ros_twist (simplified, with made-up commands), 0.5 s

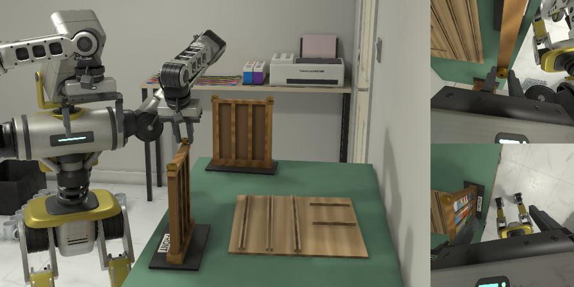R 340 30 375, 0 0 -100, 0 -100 0, 110. L 207 294 285, -32 20 -93, -52 -85 -1, 25. Base. Camera 1708 -159 762, -90 33 -30, 34 94 -1

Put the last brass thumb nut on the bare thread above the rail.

right_twist: {linear: {x: 0.000, y: 0.000, z: 0.000}, angular: {x: 0.00, y: 0.00, z: 0.00}}
right_gripper: {position: 0.110}
left_twist: {linear: {x: -0.004, y: -0.002, z: 0.001}, angular: {x: 0.02, y: 0.00, z: -1.25}}
left_gripper: {position: 0.000}
cmd_vel: {linear: {x: 0.000, y: 0.000}, angular: {z: 0.000}}
